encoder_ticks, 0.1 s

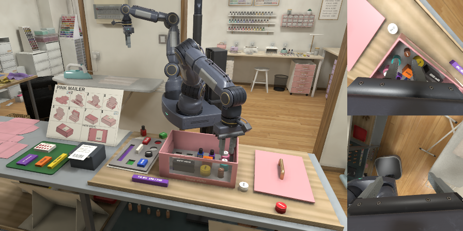R joints 26 -3 24 78 -19 103 -6, 345 -343 433, 0 0 -100, 0 -100 0, 110. L joints 49 31 -58 74 31 71 -11, 104 700 156, 0 -3 -100, 100 6 0, 32. Torso joints 564. Base. Camera 520 1418 655, -25 -88 -40, -96 27 0
2341,2010,2320,2939,1830,3224,1975,110,2606,2404,1388,2887,2399,2856,1925,32,564,0,0,2048

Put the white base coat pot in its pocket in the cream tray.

2341,2010,2320,2939,1830,3224,1975,110,2705,2452,1401,2756,2438,2984,1994,43,564,0,0,2048
